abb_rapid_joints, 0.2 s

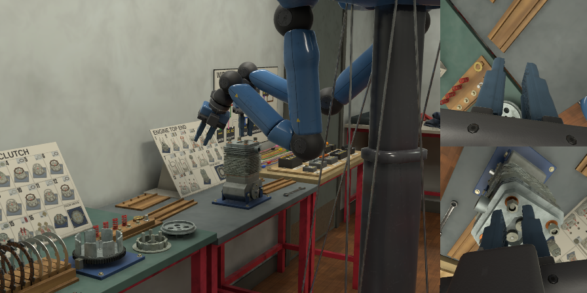R joints -41 38 76 0 -112 -128, 504 158 1056, 2 2 -100, 18 98 2, 21. L joints 31 -14 143 0 -98 126, 364 390 1066, 44 27 -85, -28 -86 -42, 22. Torso joints 782. Base. Camera -1344 1064 1349, 90 -39 -17, -40 -92 0
T_ROB_R: MoveAbsJ [-41.5,38.2,75.8,-0.2,-112.3,-128.3], vmax, fine, tool0;
T_ROB_R: g_MoveTo 21.0;
T_ROB_L: MoveAbsJ [31.5,-14.3,143.3,-0.1,-97.6,126.3], vmax, fine, tool0;
T_ROB_L: g_MoveTo 22.3;
Set_torso [782.2];
Set_base [0.0,0.0,0.0];

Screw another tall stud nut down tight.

T_ROB_R: MoveAbsJ [-41.4,38.4,74.7,0.3,-112.3,-139.6], vmax, fine, tool0;
T_ROB_L: MoveAbsJ [31.4,-14.3,143.3,-0.1,-97.6,126.4], vmax, fine, tool0;
Set_base [0.1,0.0,0.0];
